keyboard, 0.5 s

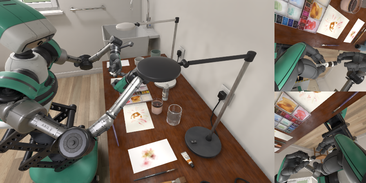R -105 430 623, -49 9 87, -34 90 -29, 31, tips 15 24 125, 24 69 126, 6 70 125, -10 40 66, -21 39 60. L -146 442 704, -20 1 -98, -18 -98 3, 2, tips 15 -39 124, 23 -56 125, 6 -55 125, -10 -43 56, -22 -42 51. Camera 654, -2 64 77, 100 3 0

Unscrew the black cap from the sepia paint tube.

R> a14 f6 w22 k1 q5 x11 thumb 0 3 -1 index 0 -2 0 middle 0 -3 0 ring 0 0 -1 L> a5 f2 s4 i2 q5 l4 x2
